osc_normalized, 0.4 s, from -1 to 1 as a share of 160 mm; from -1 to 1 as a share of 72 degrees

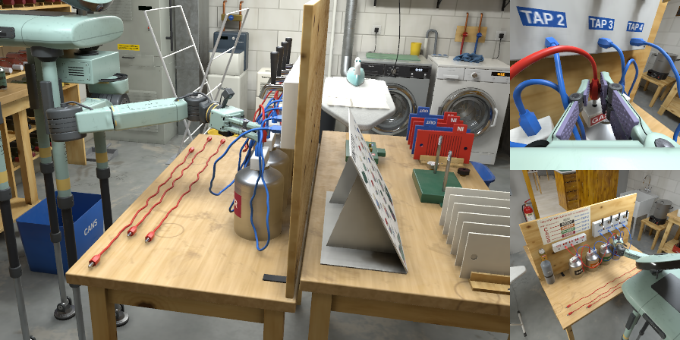R 803 -298 1077, 87 -48 -10, -48 -88 3, 17. Base. Camera 1012 -1553 1458, -16 92 -36, 98 18 3

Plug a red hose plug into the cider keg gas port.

[0.000, -0.001, -0.050, 0.000, 0.000, 0.000, 1.00, 0.000, 0.000, 0.000]
